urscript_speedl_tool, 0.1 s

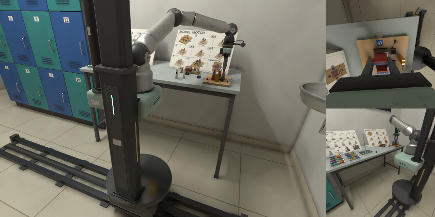R 418 276 1210, 0 100 0, -38 0 -92, 40. Base. Camera 1141, 1 44 90, 100 -2 0

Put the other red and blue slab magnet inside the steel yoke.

speedl(in_tool([-0.002, -0.001, 0.021, 0.00, 0.00, 0.00]), a=5)
rq_move(255)
set_base([0.000, 0.000, 0.00])
